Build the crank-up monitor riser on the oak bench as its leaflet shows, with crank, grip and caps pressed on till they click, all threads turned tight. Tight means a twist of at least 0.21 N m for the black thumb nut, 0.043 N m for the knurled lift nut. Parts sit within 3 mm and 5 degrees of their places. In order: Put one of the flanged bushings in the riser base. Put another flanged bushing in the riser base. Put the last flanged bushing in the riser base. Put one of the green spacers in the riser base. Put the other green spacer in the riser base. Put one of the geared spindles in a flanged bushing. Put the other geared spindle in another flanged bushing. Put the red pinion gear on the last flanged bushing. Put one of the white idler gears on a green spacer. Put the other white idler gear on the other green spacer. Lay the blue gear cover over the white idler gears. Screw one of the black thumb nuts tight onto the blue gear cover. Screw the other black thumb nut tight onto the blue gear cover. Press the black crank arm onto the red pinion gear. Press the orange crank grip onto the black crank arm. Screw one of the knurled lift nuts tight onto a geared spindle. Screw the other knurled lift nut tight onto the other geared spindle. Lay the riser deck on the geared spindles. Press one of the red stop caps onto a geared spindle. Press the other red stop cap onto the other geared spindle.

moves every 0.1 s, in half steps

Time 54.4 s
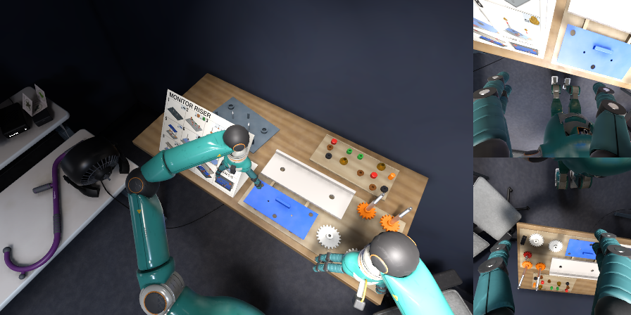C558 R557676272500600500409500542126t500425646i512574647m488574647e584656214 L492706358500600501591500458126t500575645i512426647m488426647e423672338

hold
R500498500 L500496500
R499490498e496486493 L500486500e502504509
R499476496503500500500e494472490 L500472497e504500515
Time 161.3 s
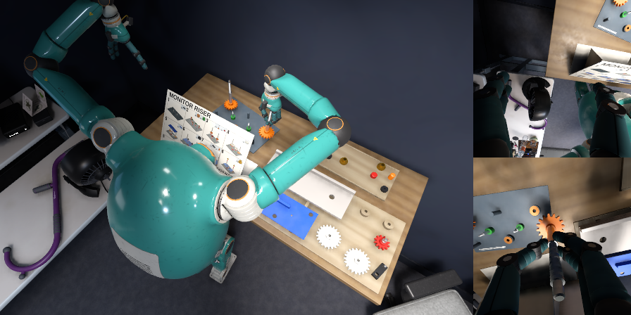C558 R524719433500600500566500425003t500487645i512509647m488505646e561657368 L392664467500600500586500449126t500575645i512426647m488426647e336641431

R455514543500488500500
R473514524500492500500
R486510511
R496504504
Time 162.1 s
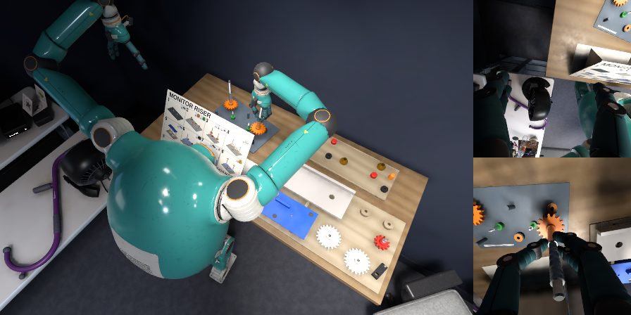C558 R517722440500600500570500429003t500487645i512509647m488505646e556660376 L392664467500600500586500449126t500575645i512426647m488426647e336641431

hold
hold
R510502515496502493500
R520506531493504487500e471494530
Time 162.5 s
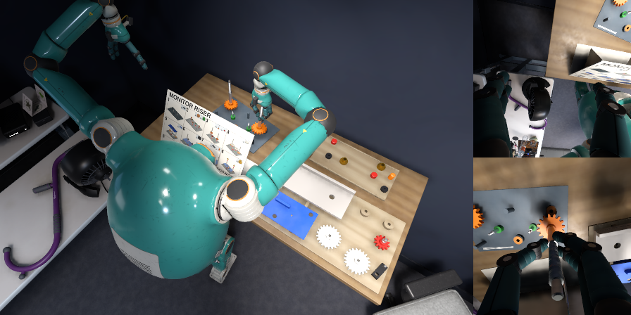C558 R519722442503600498569496428003t500487645i512509647m488505646e554660377 L392664467500600500586500449126t500575645i512426647m488426647e336641431

R527508532496504490500e476498524
R530510527e490504510
R523514514
R511516506
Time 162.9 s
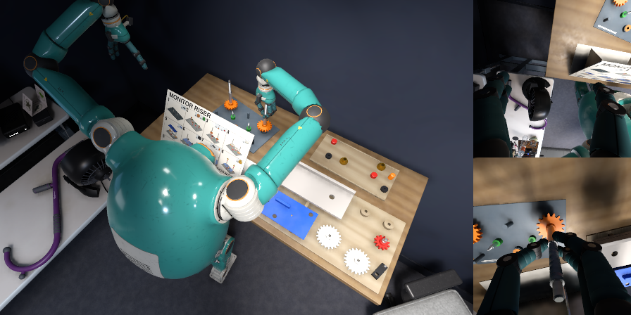C558 R524725447506600496568493427003t500487645i512509647m488505646e551660380 L392664467500600500586500449126t500575645i512426647m488426647e336641431

R503512503
R499508501
R499506501
R500506500
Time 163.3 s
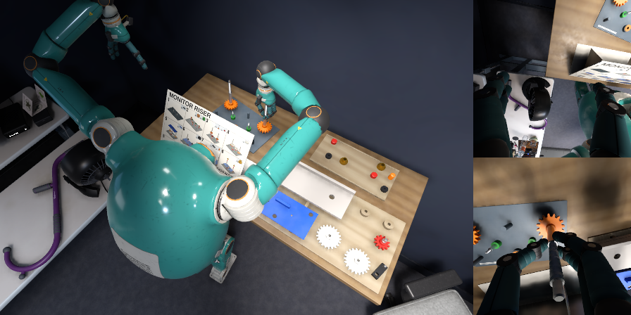C558 R524727447506600497568493427003t500487645i512509647m488505646e551662381 L392664467500600500586500449126t500575645i512426647m488426647e336641431

R501506499
R499506499
hold
Ri500484492m500494498
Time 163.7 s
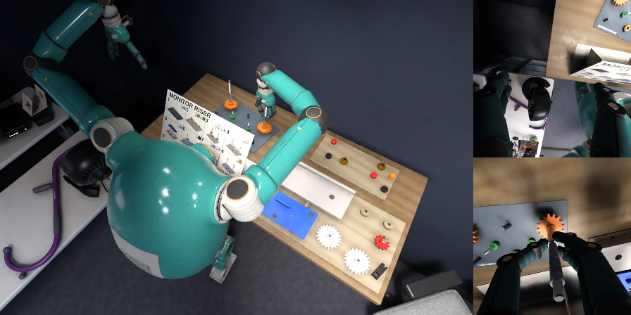C558 R524728447506600497568493427003t500487645i512509647m488505646e551662381 L392664467500600500586500449126t500575645i512426647m488426647e336641431

hold
hold
R500504500t500523488i500477487m500486493
R501508501t500534478i500469480m500477487
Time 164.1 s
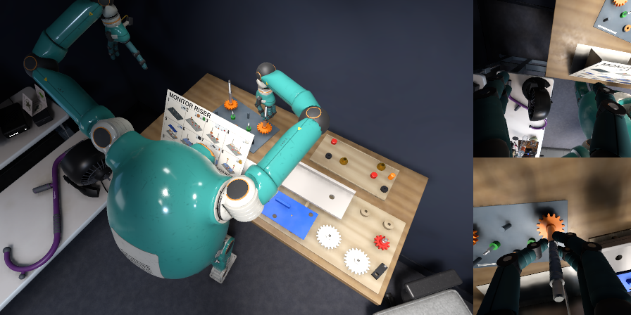C558 R524729447506600497568493427002t500487645i512508646m488505646e551662381 L392664467500600500586500449126t500575645i512426647m488426647e336641431

R500510500i500468480
R500506500t500533478i500471483m500476485
R500504500t500525485i500479488m500484490
Rt500507496i500495496m500505499
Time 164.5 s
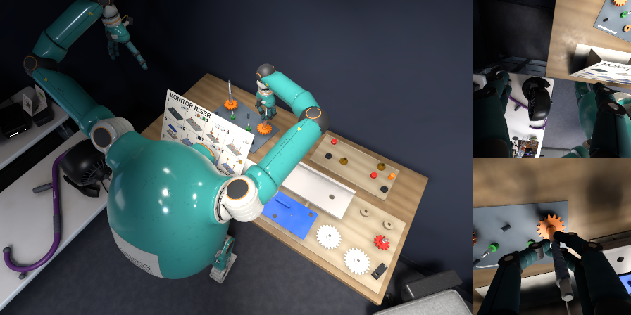C558 R524730447506600497568493427000t500490643i512510647m488496641e551663381 L392664467500600500586500449126t500575645i512426647m488426647e336641431

Rt500492502i500507500m500521506
Rt500490503i500507500m500523506
Rt500489503i500506500m500525506
Rt500495501m500521504
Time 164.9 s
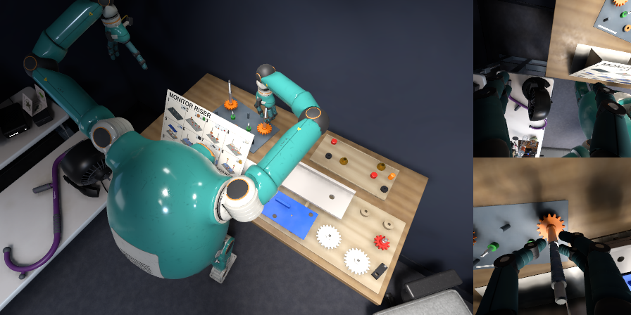C558 R524730447506600497568493427021t500481646i512519647m488519646e551663381 L392664467500600500586500449126t500575645i512426647m488426647e336641431

Ri500501500m500505501
Ri500499500m500498500
Rm500495499
hold
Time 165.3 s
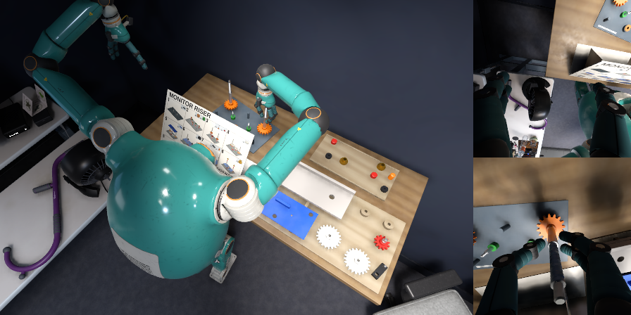C558 R524730447506600497568493427021t500481645i512518647m488519646e551663381 L392664467500600500586500449126t500575645i512426647m488426647e336641431

Rm500498500
hold
R500496500
R500476500
R500450500
R500424500
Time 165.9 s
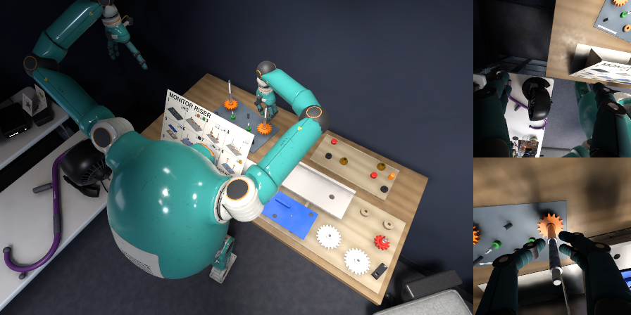C558 R524725447506600497568493427021t500481645i512518647m488518647e551661380 L392664467500600500586500449126t500575645i512426647m488426647e336641431

R501410499t500497500i500503500m500503500
R511408486
R525420466500502500500t500497500i500503500
R542450440
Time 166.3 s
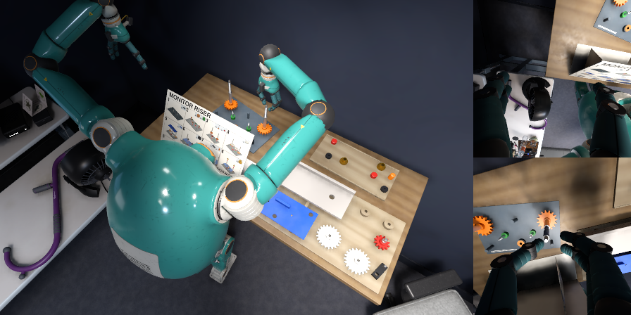C558 R526708445506600497568494427025t500478645i512520647m488521647e553652376 L391664467500600500586500449126t500575645i512426647m488426647e336641431

R556480420500504500500
R563498410
R563504410500504503500e551494405
R561508412500504503500
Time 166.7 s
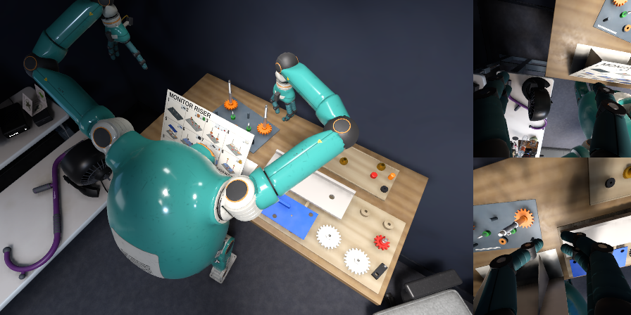C558 R539704425505600498566495425027t500477645i512521647m488521647e565650357 L392664467500600500586500449126t500575645i512426647m488426647e336641431

R560510410500504500500
R560512410500504500500
R561514412499504501500
R564516412499504501500
